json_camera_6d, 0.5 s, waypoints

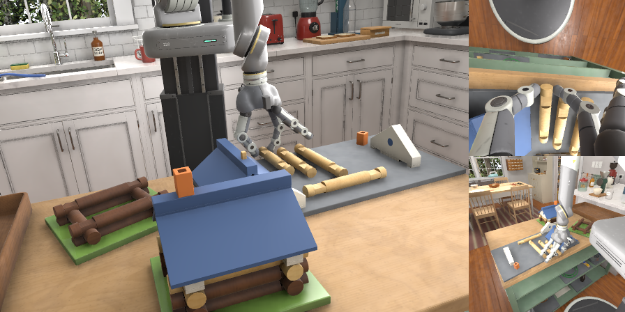R 76 -24 1069, 13 91 38, 93 -25 28, 23, tips 0 -25 176, 30 125 157, 0 21 179, -30 125 157. Base. Camera 410, -7 -93 -36
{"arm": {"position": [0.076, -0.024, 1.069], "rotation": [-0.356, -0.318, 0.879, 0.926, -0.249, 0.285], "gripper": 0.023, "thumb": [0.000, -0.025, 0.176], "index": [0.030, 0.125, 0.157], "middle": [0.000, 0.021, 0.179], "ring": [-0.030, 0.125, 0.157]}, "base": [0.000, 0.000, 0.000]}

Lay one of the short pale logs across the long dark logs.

{"arm": {"position": [0.073, -0.049, 1.057], "rotation": [-0.347, -0.320, 0.882, 0.929, -0.245, 0.277], "gripper": 0.004, "thumb": [0.000, 0.004, 0.163], "index": [0.030, 0.111, 0.168], "middle": [0.000, -0.020, 0.157], "ring": [-0.030, 0.111, 0.167]}, "base": [0.000, 0.000, 0.000]}
